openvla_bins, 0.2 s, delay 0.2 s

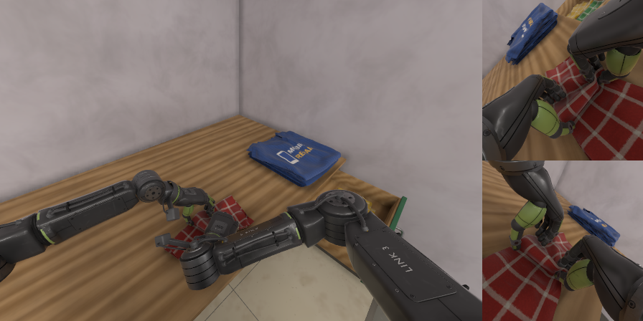R -69 221 572, -5 56 83, 30 -78 54, 0, tips 14 35 124, 21 47 125, 4 48 125, -13 47 122, -28 49 109. L -135 190 618, 2 81 59, -80 36 -47, 50, tips 15 -14 124, 21 -79 125, 4 -80 126, -13 -80 122, -28 -82 109. Base. Head 0 36. Camera 1317, 1 -81 -59

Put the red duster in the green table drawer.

128 128 128 128 128 128 0 128 128 128 128 128 128 128 128 128 128 128 128 128 128 128 128 128 128 128 128 128 109 128 124 128 128 132 128 128 131 128 128 132 128 128 133 128 128 128 128 128 128
